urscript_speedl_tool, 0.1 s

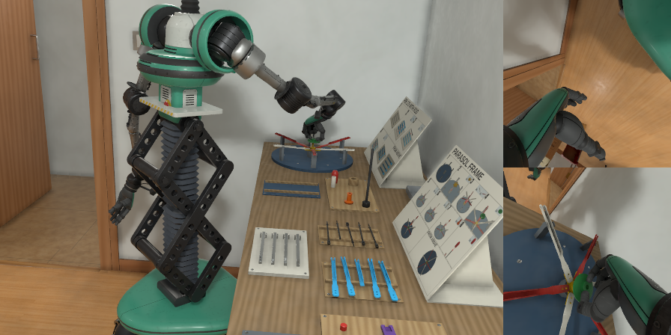R 283 584 2045, 16 97 18, -76 0 65, 10, tips 17 27 107, 18 60 108, 7 44 67, -10 42 60, -22 40 54. L -556 938 1981, -60 51 -62, 1 -76 -65, 96, tips 15 12 123, 21 -106 124, 4 -106 125, -13 -107 122, -28 -104 102. Base. Camera 1426, 1 33 94, 100 -4 0

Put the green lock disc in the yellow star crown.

speedl(in_tool([0.004, 0.014, 0.011, 0.22, 0.16, -0.06]), a=5) # right
rq_move(239) # right
set_thumb([0.000, 0.000, 0.000]) # right
set_index([0.000, 0.000, 0.000]) # right
set_middle([0.000, 0.000, 0.000]) # right
set_ring([0.000, 0.000, 0.000]) # right
set_little([0.000, 0.000, 0.000]) # right
speedl(in_tool([0.000, 0.000, 0.000, 0.00, 0.00, 0.00]), a=5) # left
rq_move(0) # left
set_thumb([0.000, 0.000, 0.000]) # left
set_index([0.000, 0.000, 0.000]) # left
set_middle([0.000, 0.000, 0.000]) # left
set_ring([0.000, 0.000, 0.000]) # left
set_little([0.000, 0.000, 0.000]) # left
set_base([0.000, 0.000, 0.00])
